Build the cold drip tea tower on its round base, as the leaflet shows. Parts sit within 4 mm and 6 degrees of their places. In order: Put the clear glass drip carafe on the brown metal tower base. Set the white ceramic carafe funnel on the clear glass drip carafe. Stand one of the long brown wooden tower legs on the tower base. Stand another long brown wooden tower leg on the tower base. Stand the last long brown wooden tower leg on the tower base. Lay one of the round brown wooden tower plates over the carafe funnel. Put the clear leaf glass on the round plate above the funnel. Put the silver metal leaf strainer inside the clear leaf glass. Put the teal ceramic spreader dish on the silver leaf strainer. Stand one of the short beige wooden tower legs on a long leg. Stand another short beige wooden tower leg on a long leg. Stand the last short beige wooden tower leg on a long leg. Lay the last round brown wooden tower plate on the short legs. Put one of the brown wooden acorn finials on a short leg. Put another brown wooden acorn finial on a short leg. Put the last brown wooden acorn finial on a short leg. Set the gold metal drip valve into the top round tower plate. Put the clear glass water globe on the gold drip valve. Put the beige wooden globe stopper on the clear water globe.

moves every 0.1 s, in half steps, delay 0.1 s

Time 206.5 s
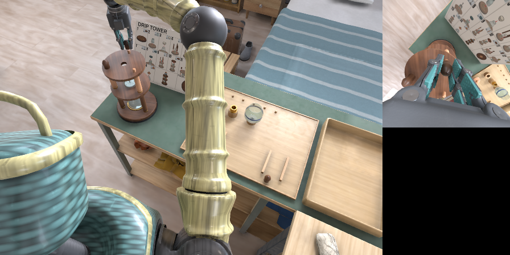C557 R427677474500600500600500509023e505599384

R501506498504500501500
R500512497
R498520496503500500500
R498524499
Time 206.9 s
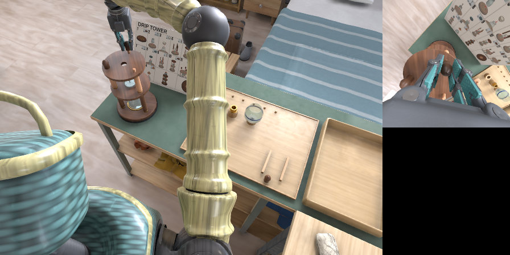C557 R427680473499600502600501509023e506599383

R500522500
R500516500
R500510500
hold
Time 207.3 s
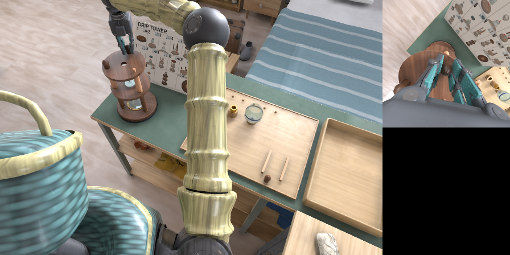C557 R427683473499600502600501509023e506601384

hold
R500502500500500500515
hold
hold
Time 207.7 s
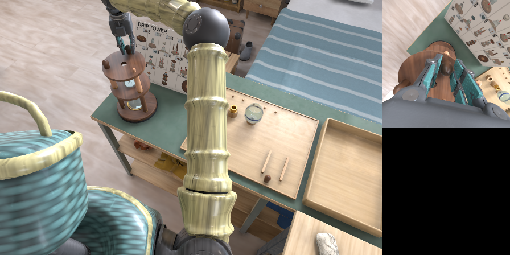C557 R427684473499600502600501509039e507601384

hold
R498496499
R500492500
R500482500
R498468499
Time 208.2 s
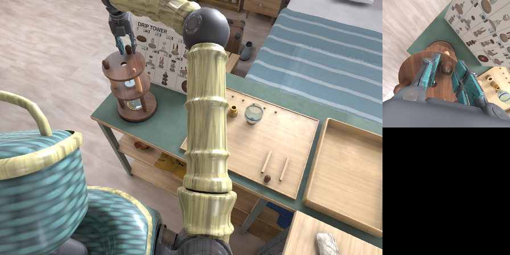C557 R427683473499600502600501509039e507600384

R504454495
R509440492500498500500
R526440478
R550454459500498500500e557450467
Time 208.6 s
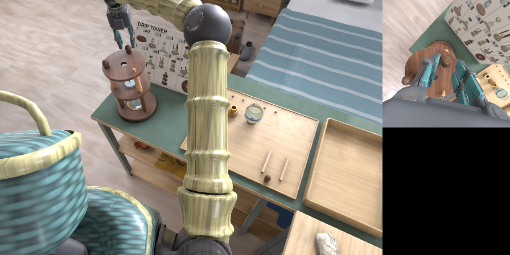C557 R429672472499600503600501510039e510594381

R572472443500496500503
R579488434
R581504432498496499500
R584516432498496499500
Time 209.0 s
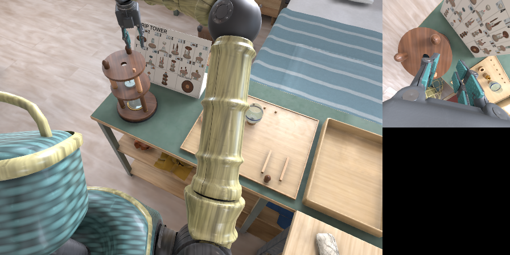C557 R444667459499600504599501512042e529584371

R585524433497496500500
R586528432497496500500
R584532432497496500500
R581534432497496500500
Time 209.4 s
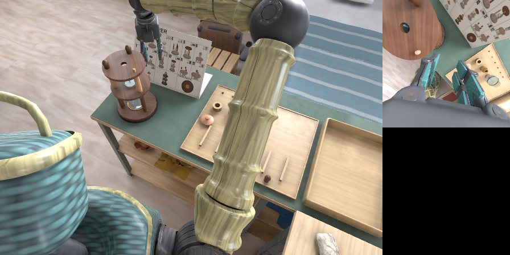C557 R463672444499600503599501515042e550582362

R581536435498496499503
R580538436498496499500
R581540435497496497500
R579538434498496499500
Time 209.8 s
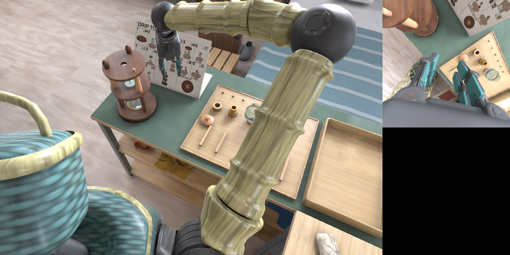C557 R481680430499600503598501518045e568583352

R578538435498496499500
R579538434497496500500
R578540435497496500500
R580540436498496499500
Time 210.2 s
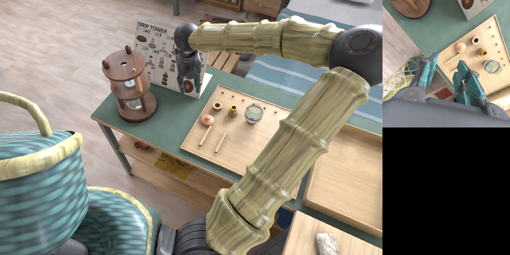C557 R499689415499600502598501521045e586588339

R580538436498496499503
R578538435498496499500
R578538435498496499500
R578538435498496499500
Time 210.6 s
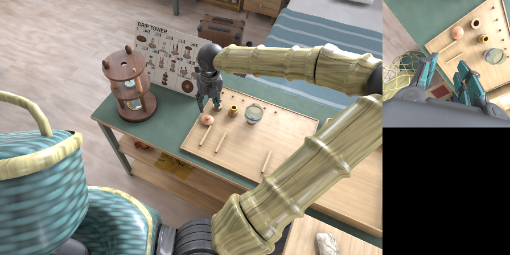C557 R516698401499600502597501525048e603596324

R578538435498496499500
R580538436498496499500
R580538436500496497500
R580540436498496496500
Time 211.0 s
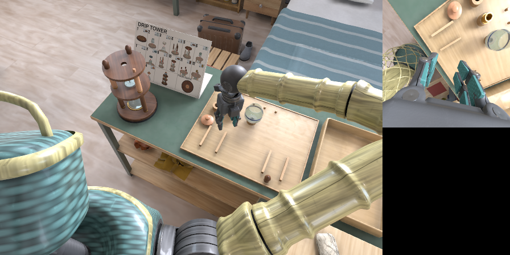C557 R534707387498600501596501528048e618610305

R574538440497496497503
R564532449
R556528455500498497500
R548524462500498497500
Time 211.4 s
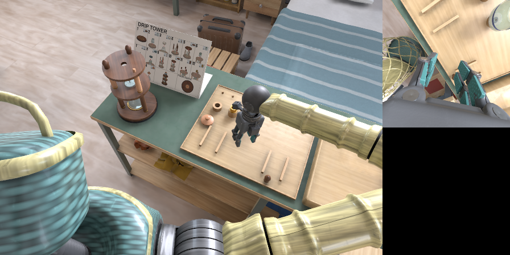C557 R549715374499600501595501530051e630632285

R539520470
R532518477
R528518479497498497500
R529516478e499624457
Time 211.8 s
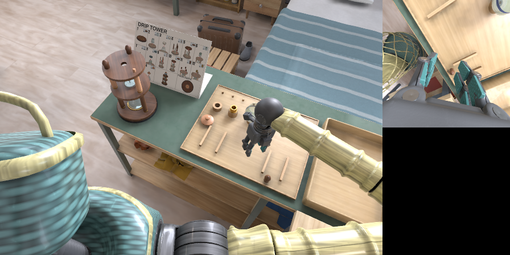C557 R557719368499600501595501531051e633660273

R535518474500498497500e490620453
R544528466e485608437
R549534460e477600431
R552540457497498497500
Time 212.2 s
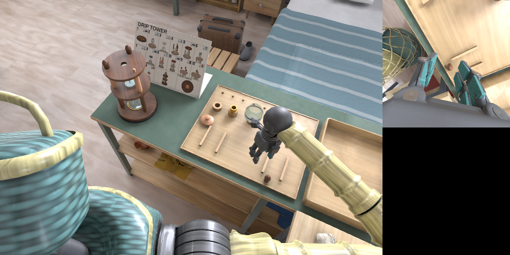C557 R566725361499600501594501533051e630687259

R553548459
R544554466500498497500
R525554479e489508457
R511546493e505474481
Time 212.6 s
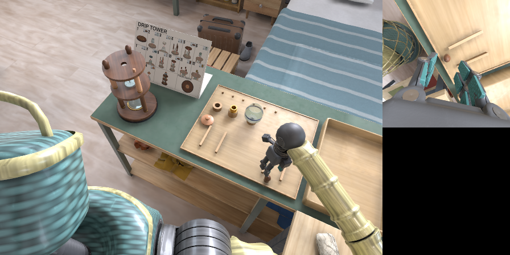C557 R575734354499600501594501535051e624701247

R503536500
R500526500
R500514500
hold
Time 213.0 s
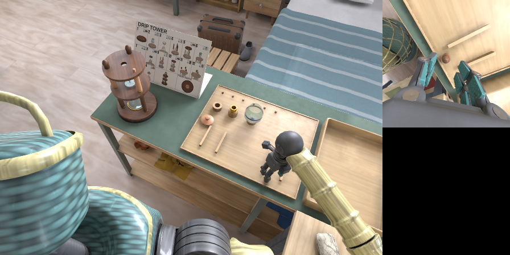C557 R576743353500600500594500535051e625697244

R499500502
hold
hold
hold
hold
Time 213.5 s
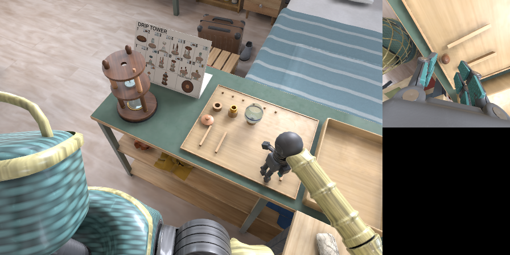C557 R576744353500600500594500535051e625697244

R496506499
R496516499
R496534502
R496548502
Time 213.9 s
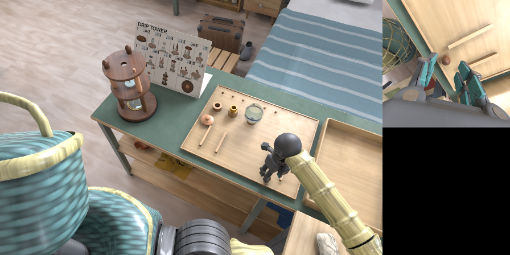C557 R575748353500600500594500535051e625697244

R497546500
R497536500e496508499
R499524502
R500514500
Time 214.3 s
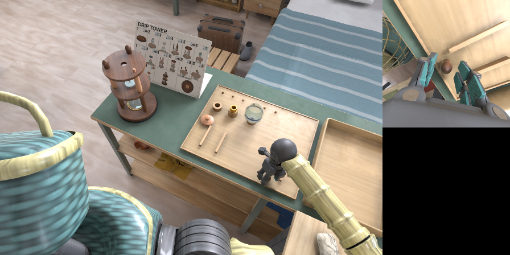C557 R575756353500600500594500535051e625698244

hold
R498500499
hold
R497498500500500500460
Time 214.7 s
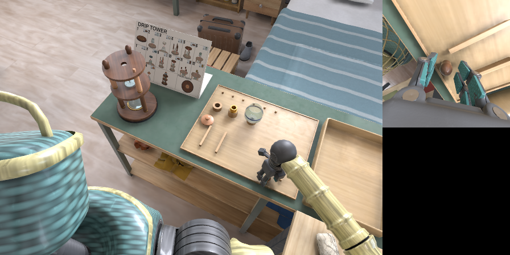C557 R575757353500600500594500535051e625698243

R499498502500500500460
R500500500500500500460
R498500499500500500470
hold
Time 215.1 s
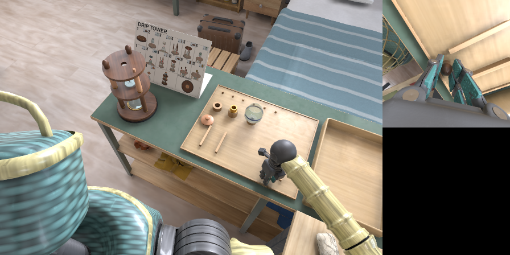C557 R575757353500600500594500535024e625698244

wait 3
R500496500
R499488502
R495474503
R488458505
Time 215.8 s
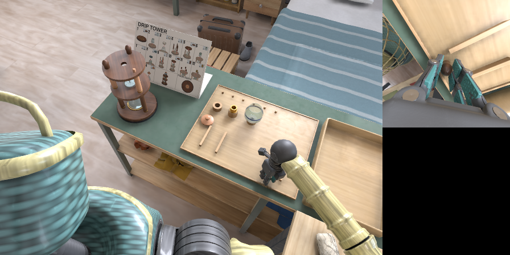C557 R575755353500600500594500535024e625697244

R470444517e516470540
R454436529e524450567
R449440536
R450446534
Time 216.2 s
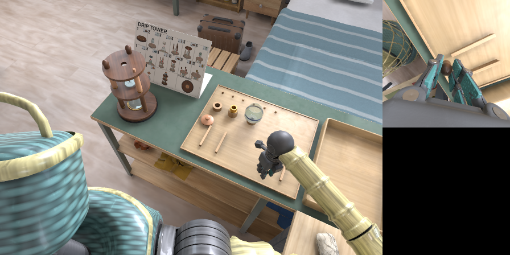C557 R568743358501600500594499535024e630686257

R450450531
R456458528
R460464526
R461466525e495380569
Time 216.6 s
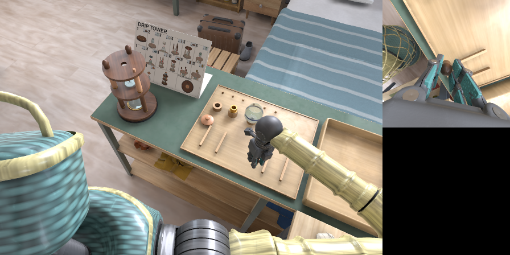C557 R558733364501600500594499535024e633657274

R454462529e489396569
R442456535e479398581
R433448543e465386594
R425442549e456388599
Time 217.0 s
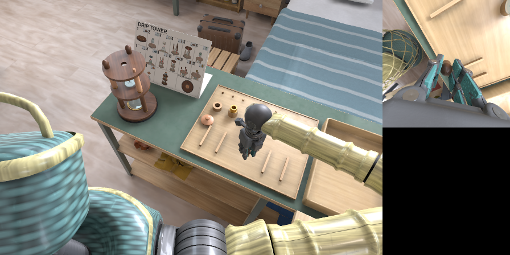C557 R547724371501600500594499535024e628632293

R422440549e450402594
R425442549e448416584
R425442549e444424579
R423440551e440430575
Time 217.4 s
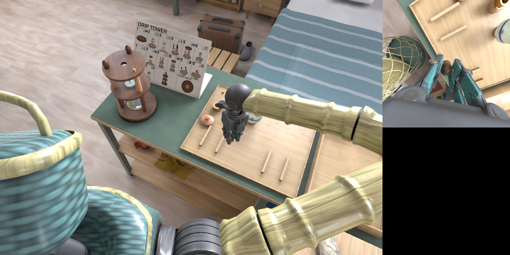C557 R531711382501600500594499535024e616611312

R422440552e438434571
R421440551e436442567
R422442549
R423442551
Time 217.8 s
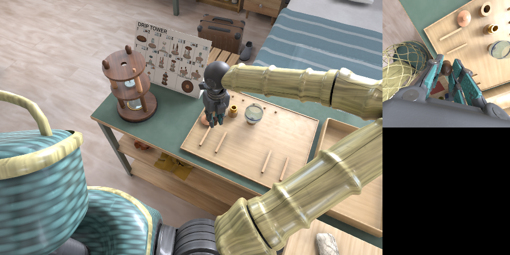C557 R514698393501600500594499534024e602597327

R425440552
R423442551
R423442551
R425442549
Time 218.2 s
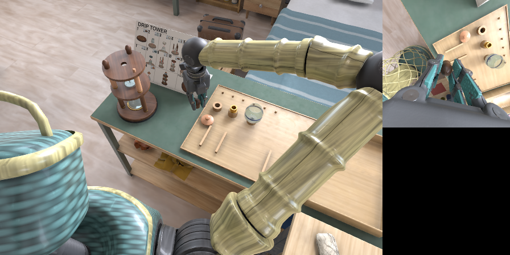C557 R497685405500600500594500534024e587587338

R425442549
R423444551500500500500
R421446551
R421448551
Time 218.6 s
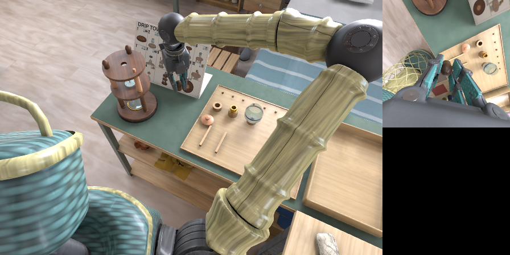C557 R480672416500600500594500535024e570580348

R419452552
R418458554
R414466556
R413476557
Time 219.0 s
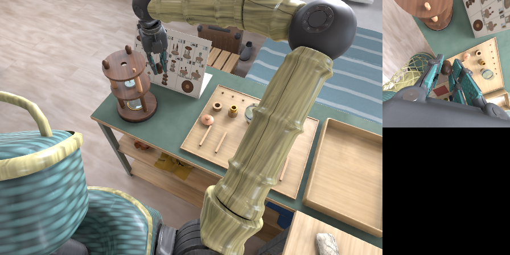C557 R462662428500600500594500534024e552577357

R413488557
R417504555
R425522549
R446540536
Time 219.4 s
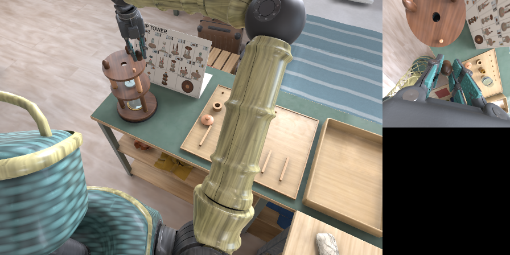C557 R443661440501600500594500535024e533581368

R468552523
R487552510
R497546500
R501536498
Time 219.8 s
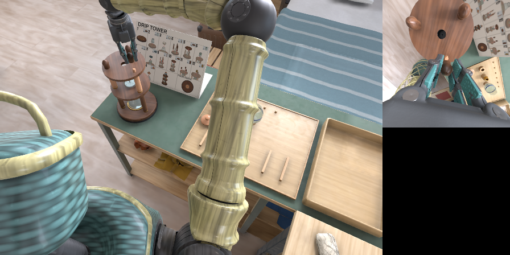C557 R436671445500600500594499534024e528585372

R501528498
R503518500
R502508501
R500502500
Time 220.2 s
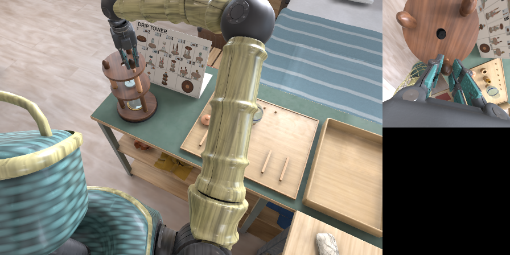C557 R437677444500600500594500534024e529587374

hold
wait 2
R500502500502500501500
R498504499
R500512497502500501500
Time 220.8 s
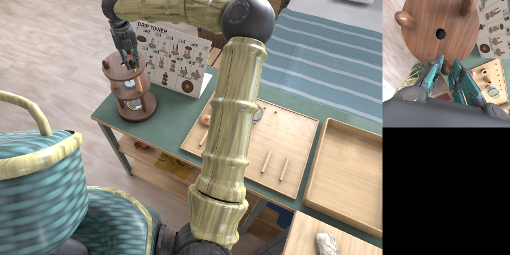C557 R437677445500600501594500534024e529587374

R500520497503500503500
R498524499
R498522499
R498516499
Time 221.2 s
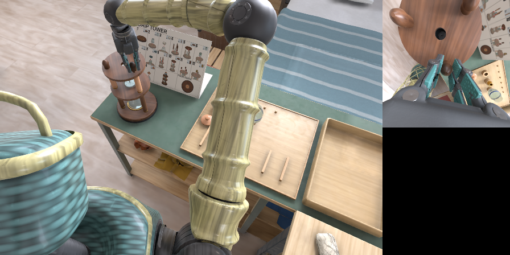C557 R437682444498600503594501534024e530589374

R497508500
R498504499
hold
R500502500
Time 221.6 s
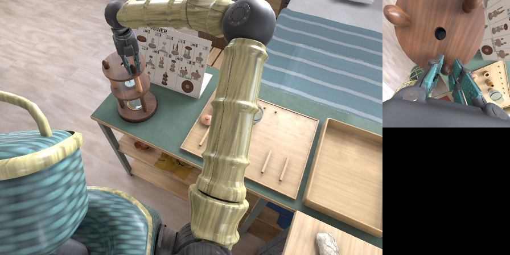C557 R436683444499600503594500534024e530589375

hold
hold
R498502499500500500515
hold
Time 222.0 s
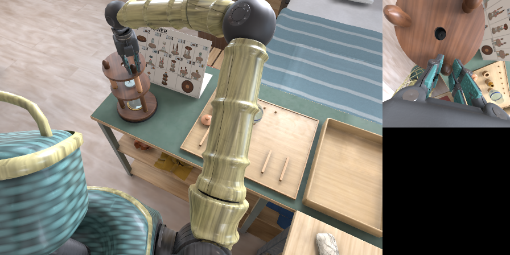C557 R437683444499600503594500534028e530589375

hold
hold
hold
R500496500
R500490500
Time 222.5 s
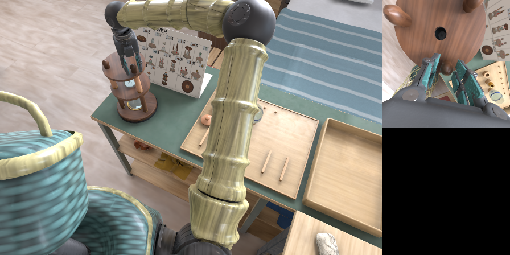C557 R436683444499600503594501534039e530589375

R500478500
R500466500
R503450500
R511440499
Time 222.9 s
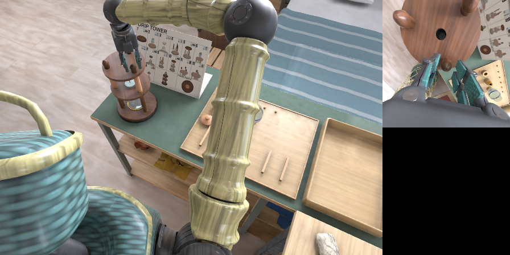C557 R437676444498600503594501535039e530586373

R538444498
R568458497498500499503
R589476497
R596494497498500499504
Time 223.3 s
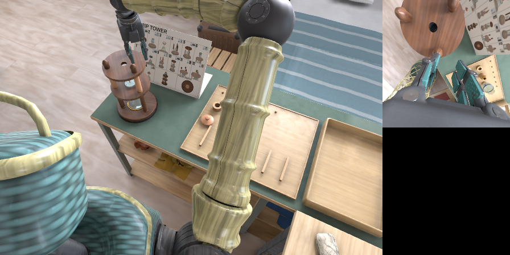C557 R450667444499600502594500534042e541583367

R600510496
R599520497
R596532497
R595542496498500499503
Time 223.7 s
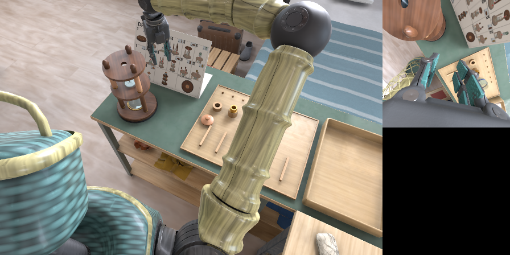C557 R469670443499600502594500535043e554585363

R591550498
R586556497
R583558497
R583560497498500499503
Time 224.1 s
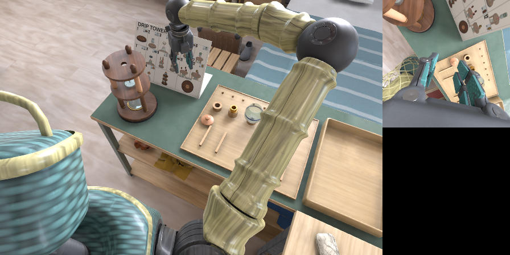C557 R492683442499600501594500535046e571593357

R582562499
R581562497
R581560497
R583560497500500500503
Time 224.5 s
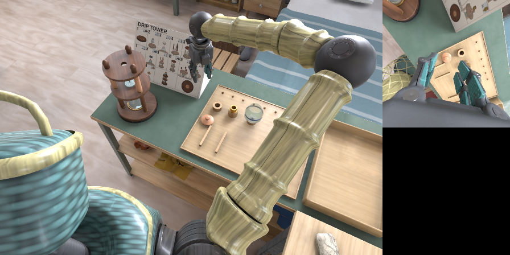C557 R510697442500600501594500535049e583600353

R583562497
R581562497
R578562498
R578566498498500499503
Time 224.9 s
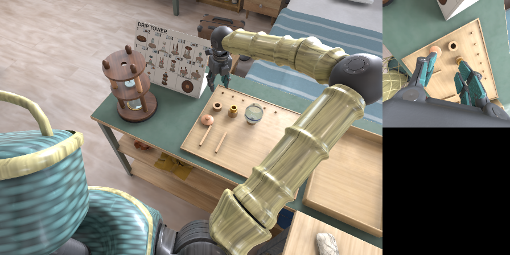C557 R527709442499600501594501535052e590607350

R575568498
R568570497
R554568498
R538564498
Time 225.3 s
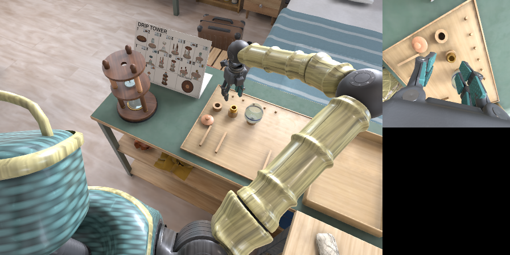C557 R544727441499600500594501535055e598617347

R518558500
R506548500
R500536500
R497524500
